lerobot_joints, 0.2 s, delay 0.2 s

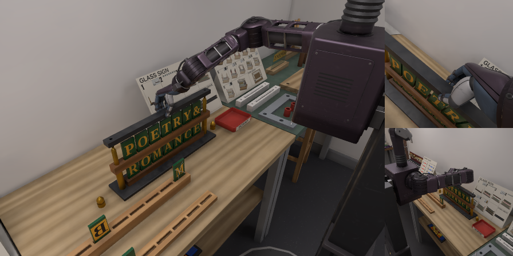R joints 86 14 -106 91 45 -57 96, 553 88 229, 1 22 -97, 100 8 3, 23, tips 15 19 104, 18 56 106, 4 54 105, -10 52 102, -23 51 91. Torso joints 849. Base. Camera -36 652 729, 51 -64 -58, -78 -62 -1
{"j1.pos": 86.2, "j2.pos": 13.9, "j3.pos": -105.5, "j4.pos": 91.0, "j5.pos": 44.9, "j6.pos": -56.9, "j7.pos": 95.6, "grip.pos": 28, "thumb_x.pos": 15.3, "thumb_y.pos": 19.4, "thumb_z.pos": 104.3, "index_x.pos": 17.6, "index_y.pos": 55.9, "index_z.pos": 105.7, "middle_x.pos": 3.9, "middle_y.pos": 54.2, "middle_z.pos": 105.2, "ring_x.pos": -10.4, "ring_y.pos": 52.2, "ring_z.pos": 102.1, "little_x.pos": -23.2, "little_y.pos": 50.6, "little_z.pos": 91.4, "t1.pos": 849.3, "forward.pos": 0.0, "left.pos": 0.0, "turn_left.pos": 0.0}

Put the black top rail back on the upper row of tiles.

{"j1.pos": 85.4, "j2.pos": 13.9, "j3.pos": -105.7, "j4.pos": 90.6, "j5.pos": 44.0, "j6.pos": -56.6, "j7.pos": 95.8, "grip.pos": 10, "thumb_x.pos": 19.0, "thumb_y.pos": 68.0, "thumb_z.pos": 73.4, "index_x.pos": 16.3, "index_y.pos": 25.2, "index_z.pos": 91.1, "middle_x.pos": 4.4, "middle_y.pos": 37.7, "middle_z.pos": 97.1, "ring_x.pos": -9.8, "ring_y.pos": 45.2, "ring_z.pos": 99.4, "little_x.pos": -22.6, "little_y.pos": 49.6, "little_z.pos": 90.6, "t1.pos": 849.3, "forward.pos": 0.0, "left.pos": 0.0, "turn_left.pos": 0.0}
